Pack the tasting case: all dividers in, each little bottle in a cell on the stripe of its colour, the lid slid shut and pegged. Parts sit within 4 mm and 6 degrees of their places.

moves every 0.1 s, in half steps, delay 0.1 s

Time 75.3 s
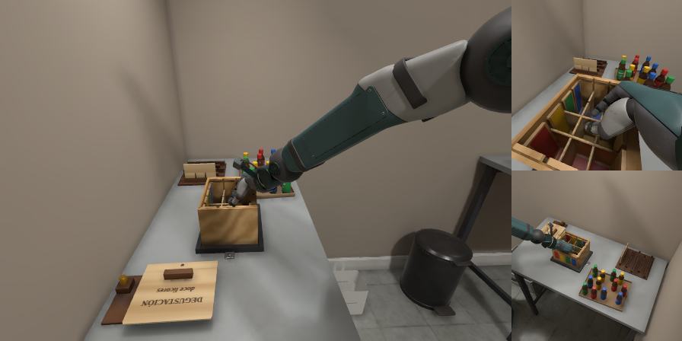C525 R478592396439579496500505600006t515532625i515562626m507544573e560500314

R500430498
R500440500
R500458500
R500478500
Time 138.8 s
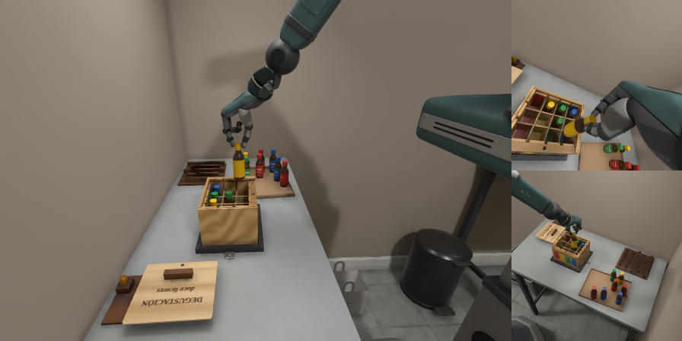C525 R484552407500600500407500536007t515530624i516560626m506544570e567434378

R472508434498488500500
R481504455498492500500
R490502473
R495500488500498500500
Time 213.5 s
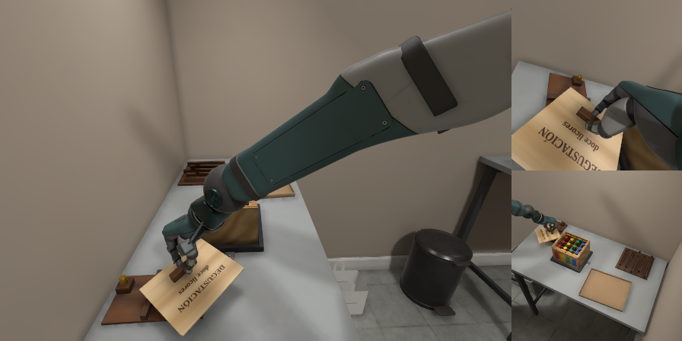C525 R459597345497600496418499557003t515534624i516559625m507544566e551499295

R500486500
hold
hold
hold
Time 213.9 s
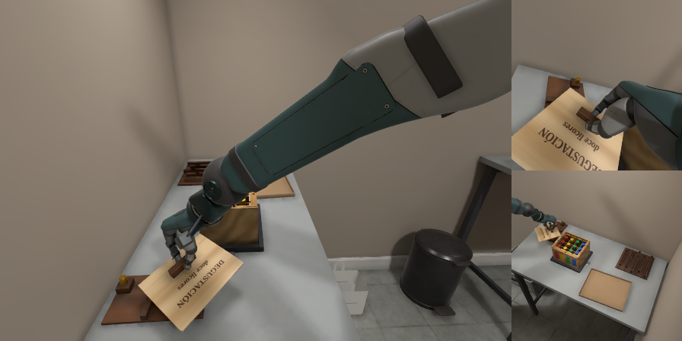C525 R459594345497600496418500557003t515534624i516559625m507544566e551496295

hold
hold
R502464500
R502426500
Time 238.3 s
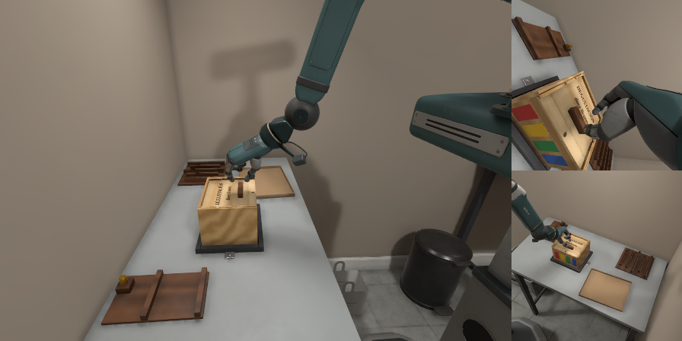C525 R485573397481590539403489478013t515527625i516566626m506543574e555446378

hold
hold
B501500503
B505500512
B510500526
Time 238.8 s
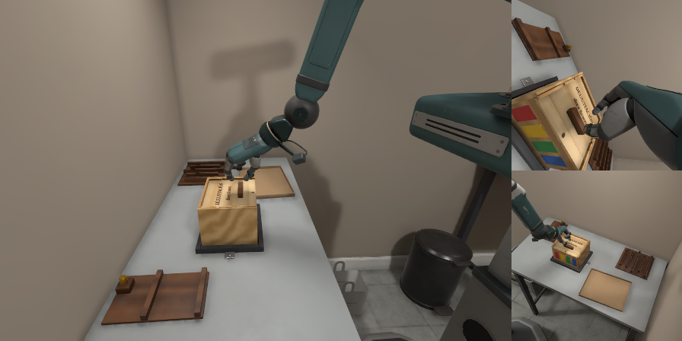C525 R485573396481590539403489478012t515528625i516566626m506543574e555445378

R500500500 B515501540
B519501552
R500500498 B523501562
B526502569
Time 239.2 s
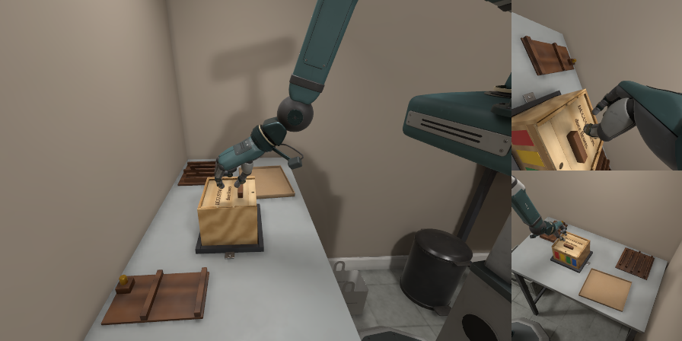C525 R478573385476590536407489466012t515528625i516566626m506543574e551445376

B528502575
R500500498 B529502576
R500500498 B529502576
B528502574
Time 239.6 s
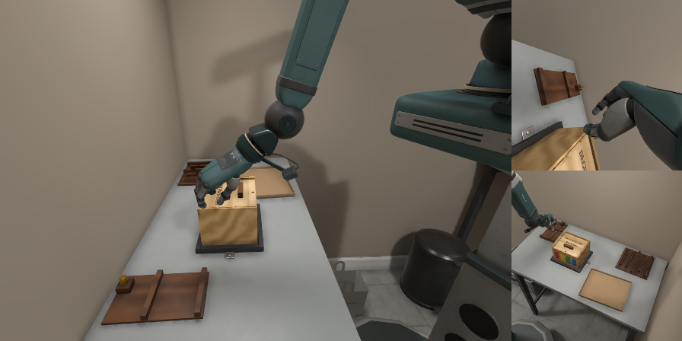C525 R471573363469590530416489446012t515528625i516566626m506543574e545445370

B526502569
B523502561
B519501551
R500500500 B515501539
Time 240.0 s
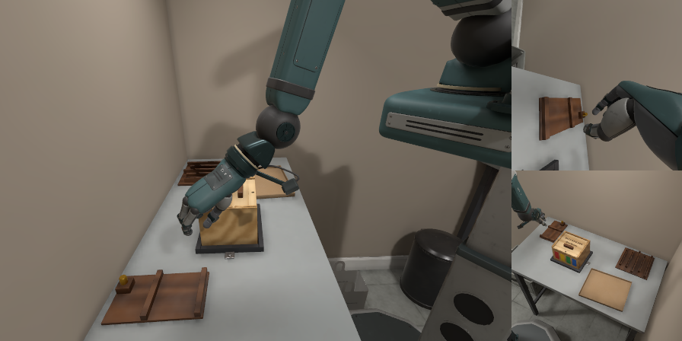C525 R469573342464590523429489431012t515528625i516566626m506543574e539445364

R500500502 B510501527
B505501514
R502498502
hold
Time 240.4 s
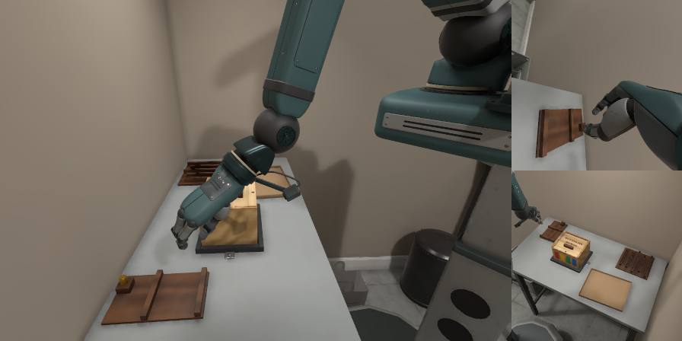C525 R469573336462590521433489426012t515528625i516566626m506543574e537445361

hold
hold
R480510507496508496500
R457522513491518489500
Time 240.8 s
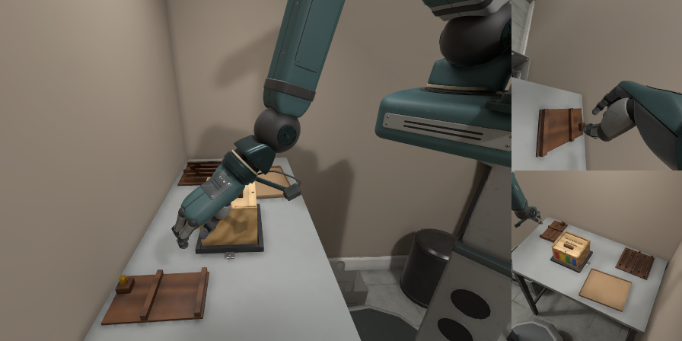C525 R469573336462590521433489427012t515528625i516566626m506543574e538445361

R437534518485526485500
R424540523483530485500
R420540525483532483500
R418542525483532483500
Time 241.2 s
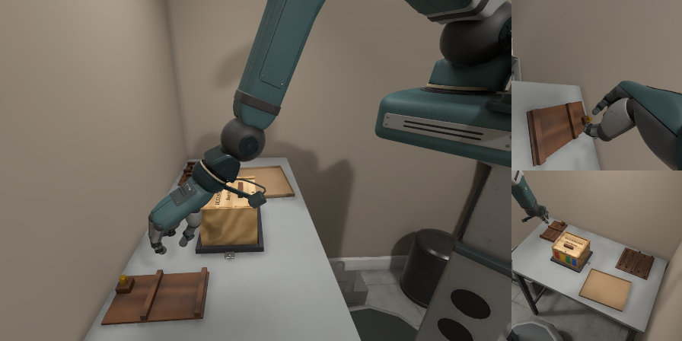C525 R456581340476596517419490442012t515528625i516566626m506543574e532454364

R418542525483532485500
R418544527481534485500
R418542527483534485500
R424540525485530487500
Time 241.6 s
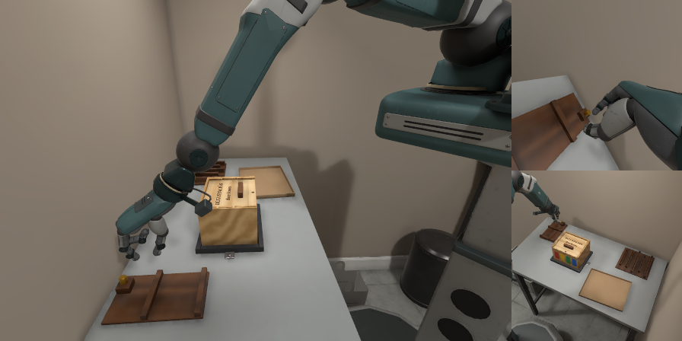C525 R439590345492599508407496465012t515528625i516566626m506543574e525469367

R443532521489524491500
R461522514490516495500
R477510509494510498500
R490504505
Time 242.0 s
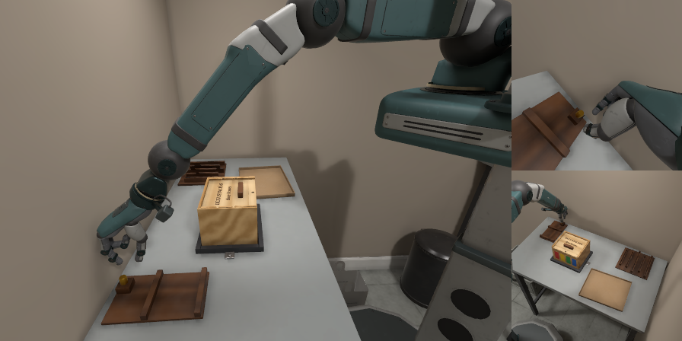C525 R428596348500600500402500480012t515528625i516566626m506543574e521485370

hold
hold
hold
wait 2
R495512480500496500500
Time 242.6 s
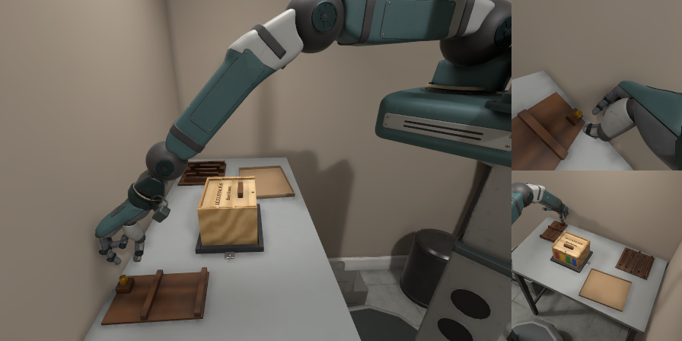C525 R427596348500600500402500481012t515528625i516566626m506543574e521487371

R492522461500494500500
R494530470
R493526484t500505500i500494500
R494522494
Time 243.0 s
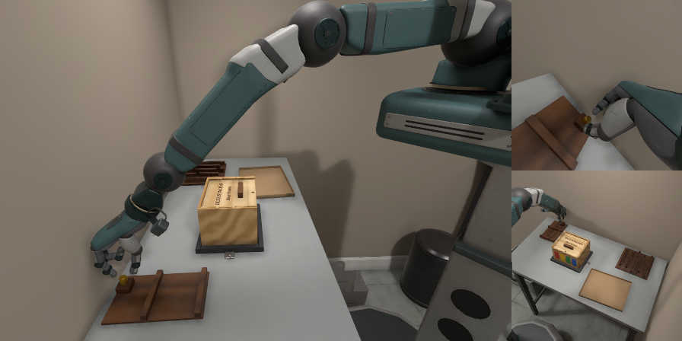C525 R427601343499600500402499478012t515528625i516566626m506543573e521493369

R494516496t500505500i500494500
Rt500505500i501494500
Rt500505500i501494500
Rt500502499i500497499
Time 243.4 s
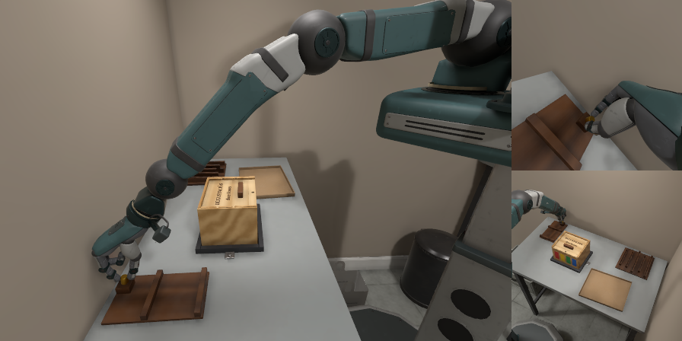C525 R427603343497600500403497478003t515533625i516560626m506543573e521496368

Rt500504498i500495498m500501499
Rm500501498
Rm500500497
Rm500500497
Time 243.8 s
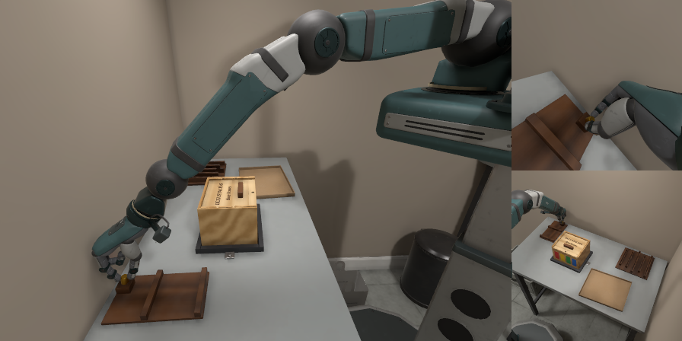C525 R426603343497600500403497478003t515533624i516559626m506544571e521496369

hold
hold
R496478496
R500456498
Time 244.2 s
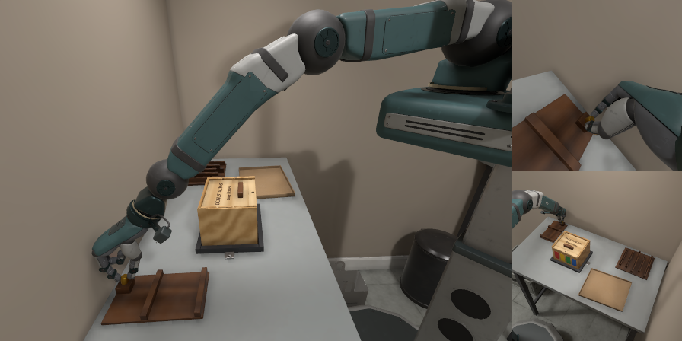C525 R426603343497600500403497477003t515533624i516558626m506544569e521496369

R515444509m500500499
R536446526500504494500
R559448544500506496500
R573440557500508498500
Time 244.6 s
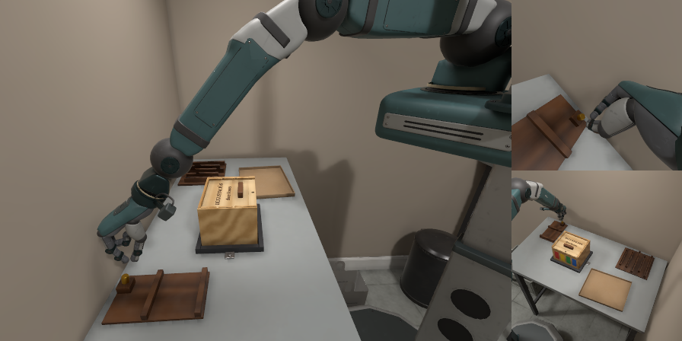C525 R430594346499600500402499479000t516537623i516555625m506544568e522482370

R580434565500508498500t500501501i500498501m500500506
R580432565500510496500
R580434565500510496500t500502501i501497500
R580436567500510498500t500503501i501497500
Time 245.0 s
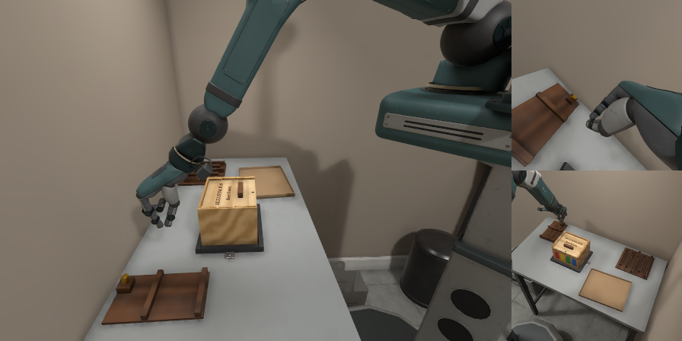C525 R448579360499600500401499486000t515538624i516553626m506543574e527458375

R578444567500510498500t499504500i500498500
R551468543t500505500
Rt500505498i500494498m500500499
Rt501505498i501494498m500500497
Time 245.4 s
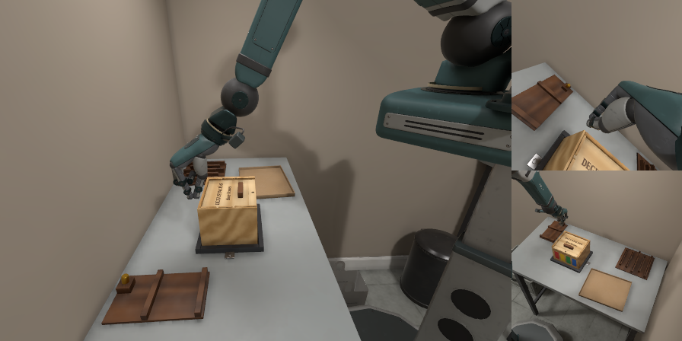C525 R461570370500600500400500491000t515540625i516553626m506544574e535443381

R498500502500500500500
Rm500500497
Rt500505499m500500497
hold
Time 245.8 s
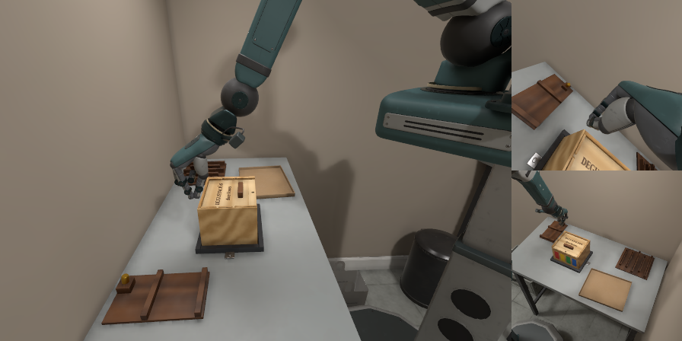C525 R460570371500600500400500491000t515540624i517551626m506544571e535442381

R498502498 B500500500
R485512489500498500500t500501499i500499500
R466528474500496500500t500494500i499507501m500500503
R445546457500492500500t500488500i499514501m500500505
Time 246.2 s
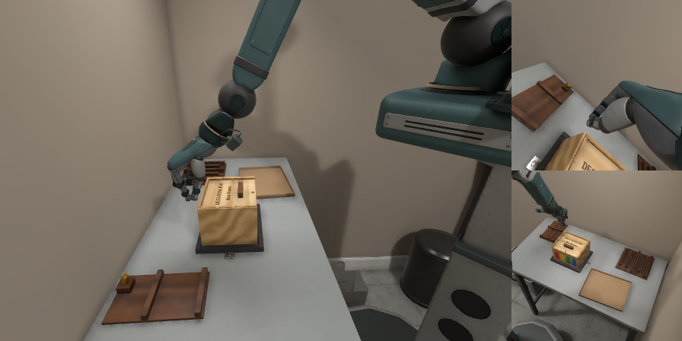C525 R458572369500600500400500490000t515540624i516552626m506544569e534444381

R429558446500492500500t500488500i498517501
R423562441500492500500i499509499
R421562441500492500500m500500501
R423562441500492502500
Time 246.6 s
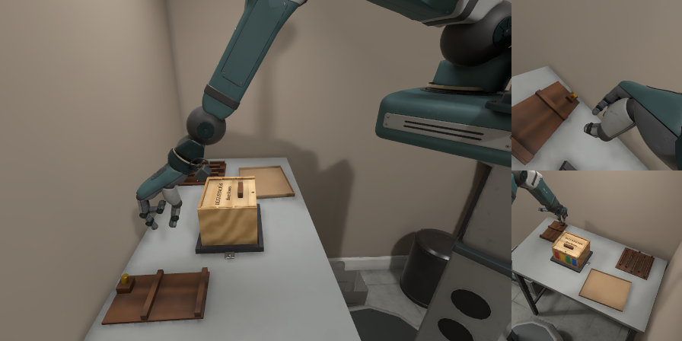C525 R445582359501600500401501485012t515529624i515567626m506544574e526460375

R427560443500492502500
R443548454500494502500
R460532467
R477516483
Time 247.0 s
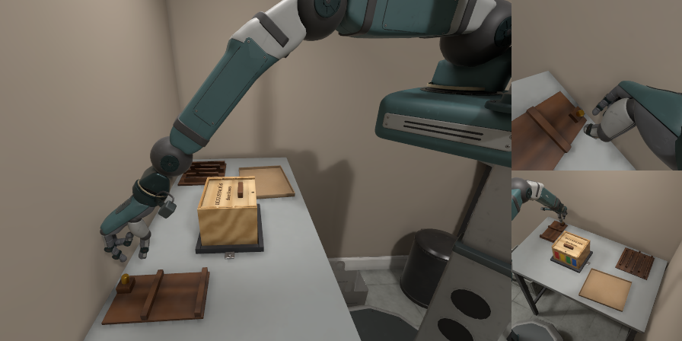C525 R430595347501600500402501480012t515527624i515566625m506544574e521482370

R489508491
hold
R498500498
hold
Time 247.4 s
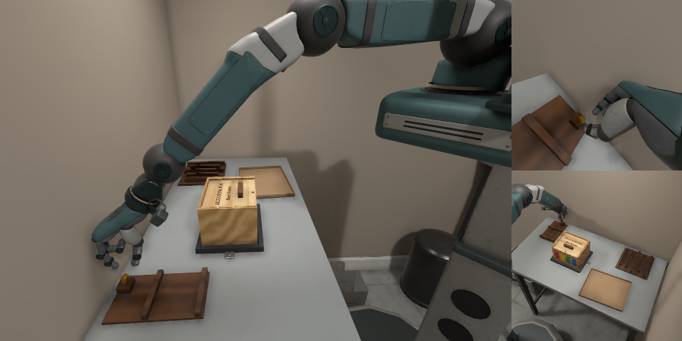C525 R427597346500600500402500479012t515527624i515566625m506544574e521488370

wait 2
R497518492500498500500
R495534484
R495538486500498500500
R494528494t500506500i500496500
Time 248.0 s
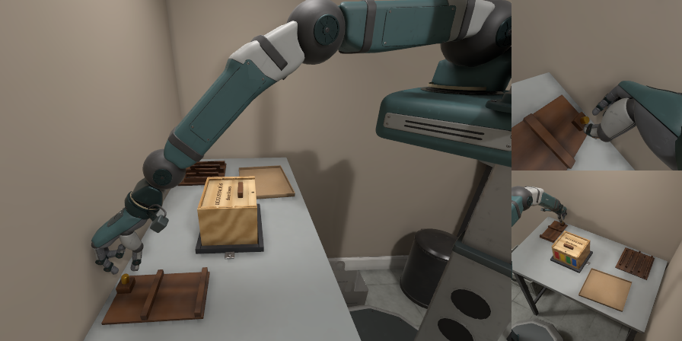C525 R427600344500600500402500479012t515527624i515566625m506543574e521493369

R494520498
R496514498t500506500i500496500
Rt500505500i500496500
Rt500504500i500496500
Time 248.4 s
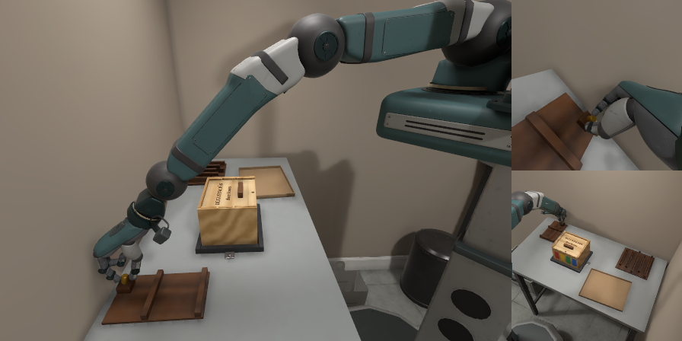C525 R427604344498600500402498478005t515533624i515562625m506543573e522497369

Rt500500499i500499500
Rt501503499i501496499m500501499
Rm500500498
Rt501505499i501495499m500500497
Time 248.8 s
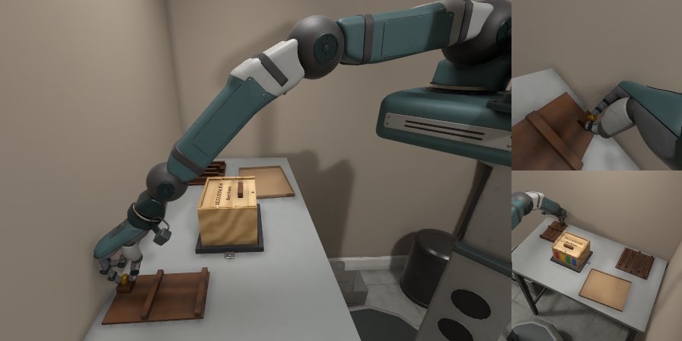C525 R427605344498600500402498478003t515534624i515561626m506543573e522497369

Rt500505499m500500497
hold
Rt500504499m500500498
hold
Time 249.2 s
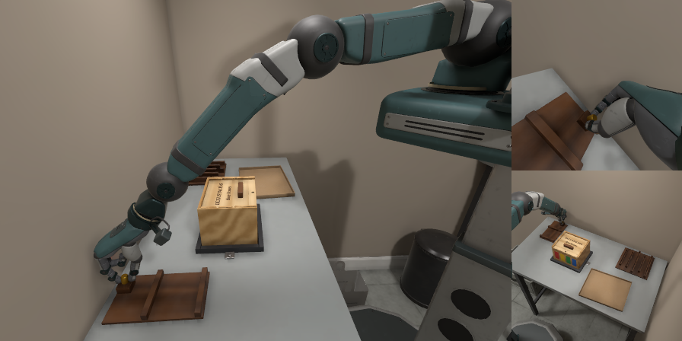C525 R427605344498600500402498478002t515534624i516560626m506543570e522497369

hold
hold
hold
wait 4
R496478496
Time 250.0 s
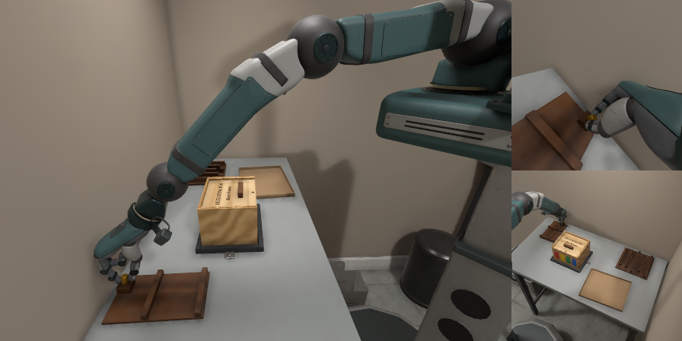C525 R427605344498600500403498478002t515535624i516560626m506544569e522497369

R500456498
R515444511500502496500
R536446528500504496500
R559446544500504496500
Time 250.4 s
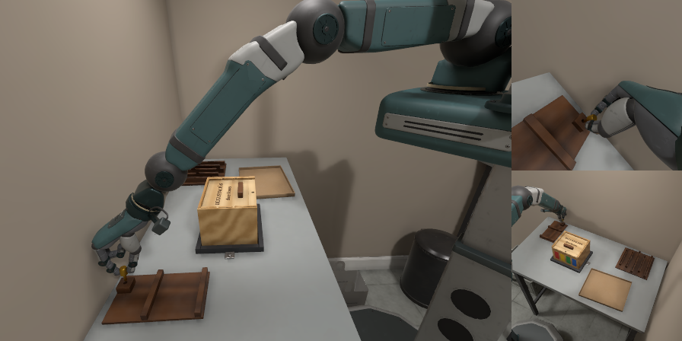C525 R427600344498600500402498478002t515535624i516560626m506543569e521489369

R573438555502506496500
R578434561502506496500
R580434563502508496500
R580434565502508496500
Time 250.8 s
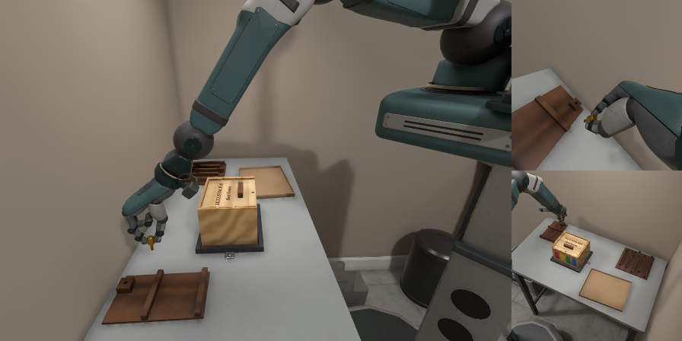C525 R442586355500600501402500482002t515534624i516560626m506543569e524465374

R580434565502508498500
R582442567502510498500
R586450571502510496500
R588464576502512496500
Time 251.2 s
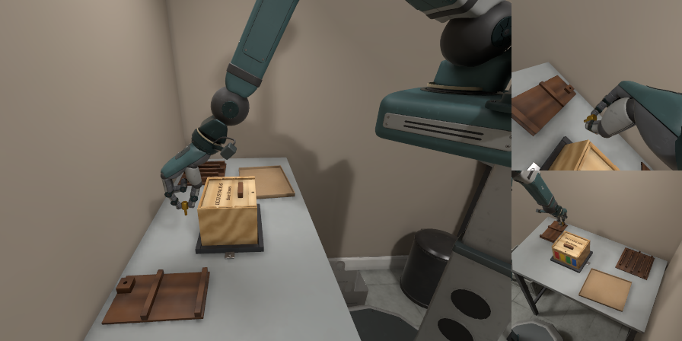C525 R458573369500600501401501488002t515534624i516560626m506543569e533445380

R592478576502514496500
R594490576500514496500
R593498578502516498500
R590510576502516498500
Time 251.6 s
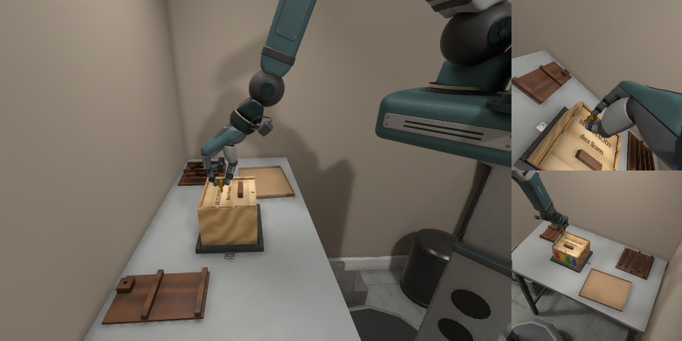C525 R477567384502600502400502497002t515534624i516560626m506543569e541434387

R580520569502516498500
R553530547
R525536524500506498500
R507526508500502498500
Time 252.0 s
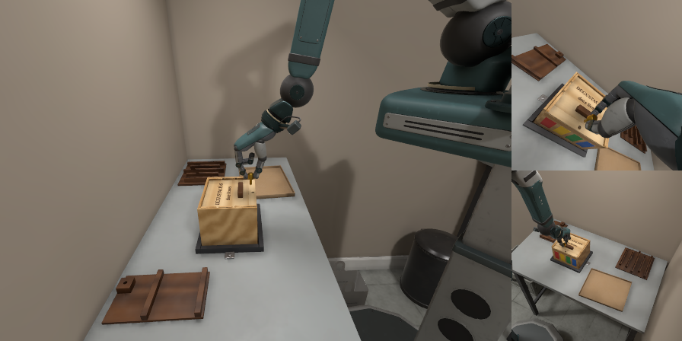C525 R493570396503600502400503507002t515534624i516560626m506543569e543432394

R502514504
hold
hold
hold
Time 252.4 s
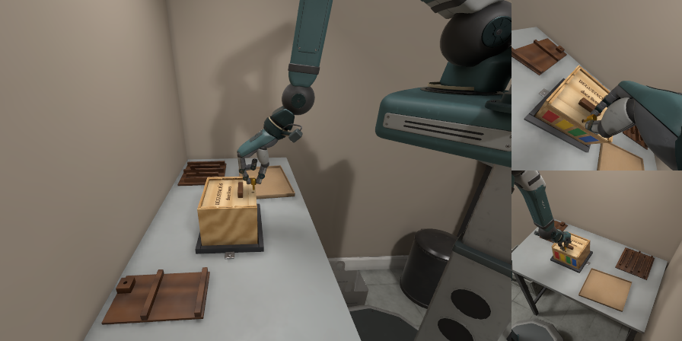C525 R494575398504600503400504508002t515534624i516560626m506543569e541435395

hold
hold
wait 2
R500502500502498500500
R500504500502496502500
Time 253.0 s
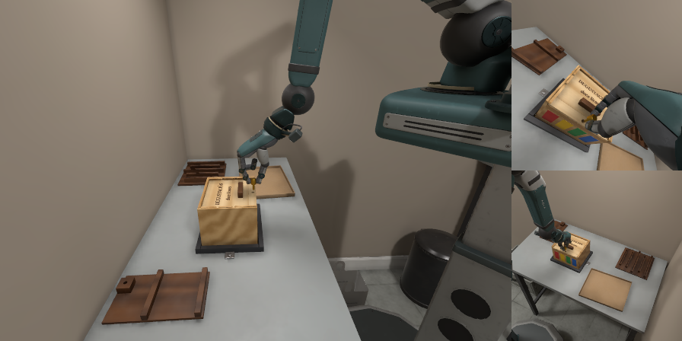C525 R494575398504600503400504508002t515534624i516560626m506543569e541435395

R500504500502496502500
R498504500502496502500
R498504500504496500500
R500504500504496500500
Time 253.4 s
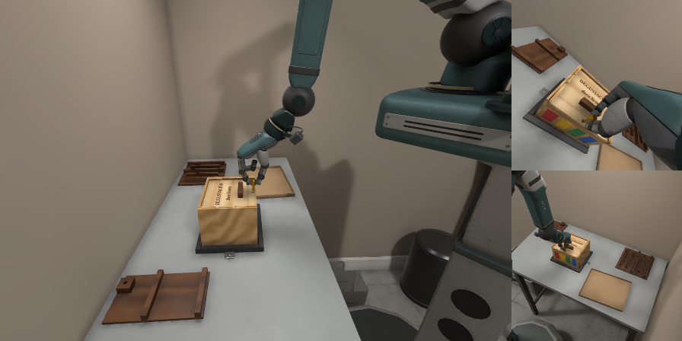C525 R494576398503600505400502506002t515534624i516560626m506543569e540436395

R500506500
R500508500
R500510500500500500500
R500510500
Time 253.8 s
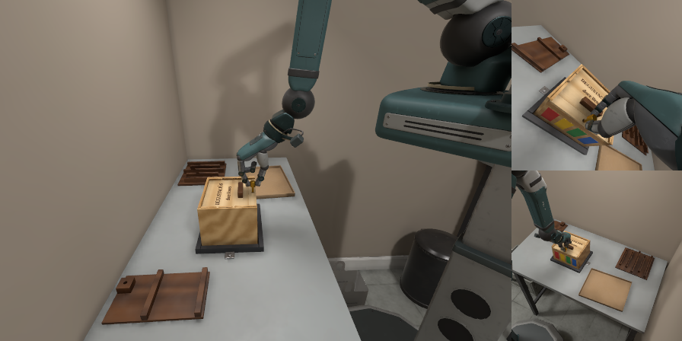C525 R494577398502600506400502504002t515534624i516560626m506543569e539437395

hold
hold
hold
hold
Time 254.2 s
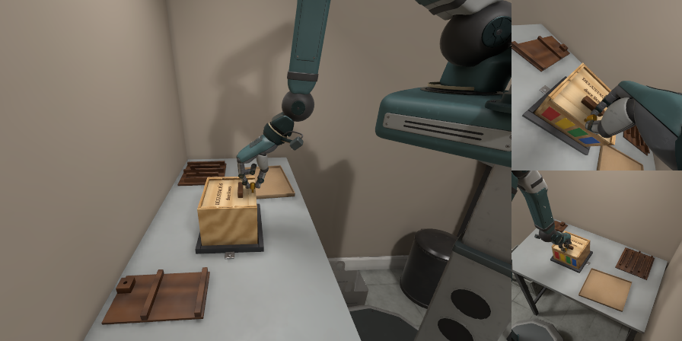C525 R494578398502600506400502504002t515534624i516560626m506543569e538439395

hold
R502506498
R502512498t501503500i500496499
R500512498t500501500i500499500
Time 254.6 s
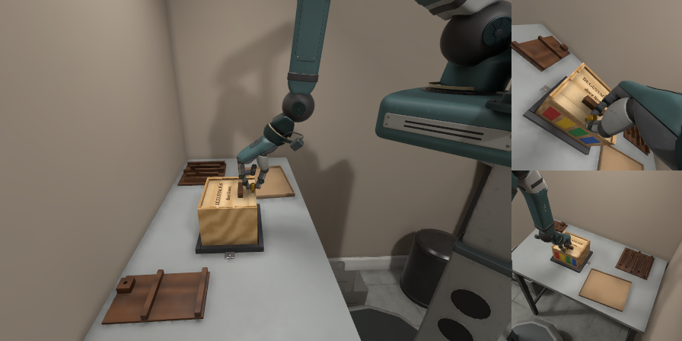C525 R494579398502600506400502504002t515534624i516560626m506543569e538439395

R500508498t500499500i500501500
R500504498t500497500i500503500
Rt500495500i500505500
hold
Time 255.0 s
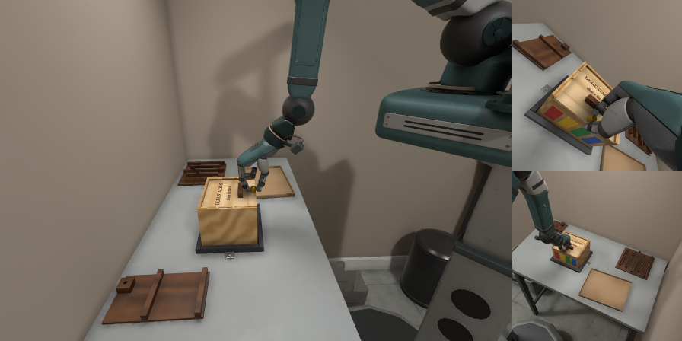C525 R494581397502600506400502504005t515532625i516561626m506543569e536441395

hold
Ri499506500
R498496500
R498474500i499507500
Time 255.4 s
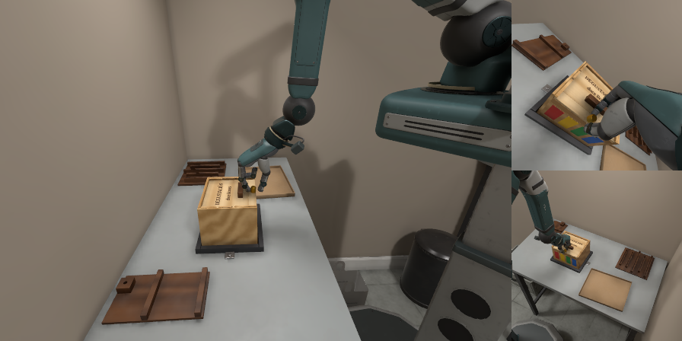C525 R494581397502600506400502504009t515529625i516562625m506543569e536441395

R500448500500500500500i499507501
R510422501498502502500i500502501m500500501
R520408499496506502500t500494500i500504500m500500502
R528404500494510502500t500491499i500505499m500499503
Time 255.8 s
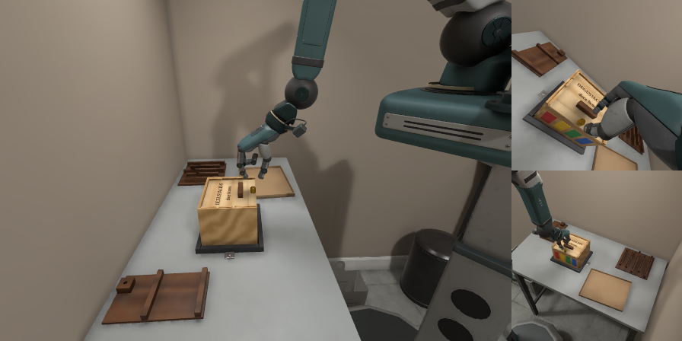C525 R495571397501600505400501504013t515529625i515570626m506543569e543432394

R530412500494510502500m500500502
R524434499494508502500t500495500m500500502
R516456499496506500500m500501503
R508476498
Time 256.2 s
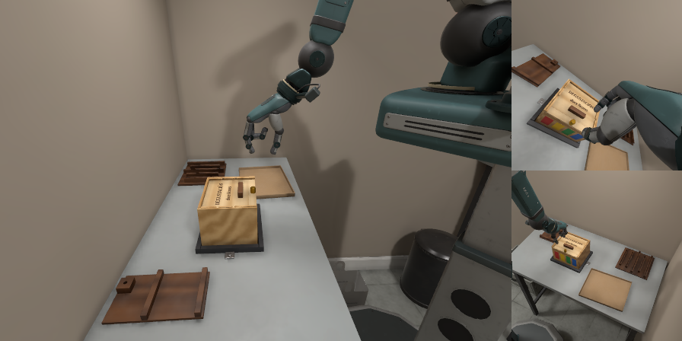C525 R500553397500600501401500511023t515520624i515574625m506543572e561418393

R504490500498502500500
R502498500
hold
hold
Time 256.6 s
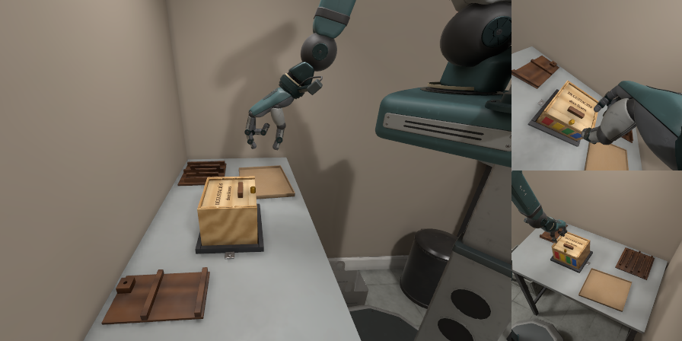C525 R502550397500600500401500513025t515519625i515575625m506544574e565416392

hold
hold
hold
hold
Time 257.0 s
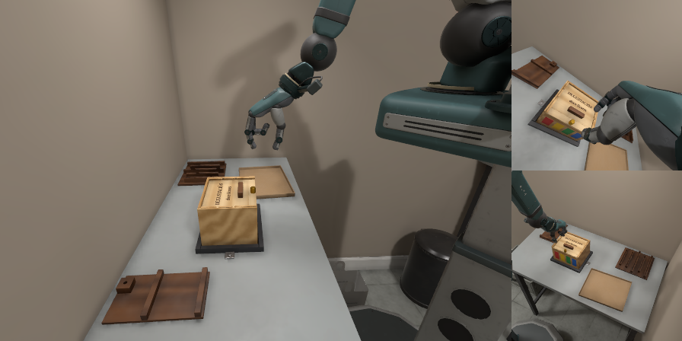C525 R501550397500600500401500513025t515519625i515575625m506544574e565416392

hold
hold
hold
hold
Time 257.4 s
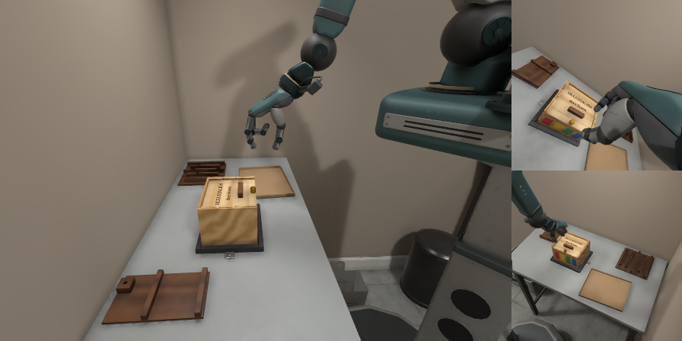C525 R501550397500600500401500513025t515519625i515575625m506544574e565416392

done
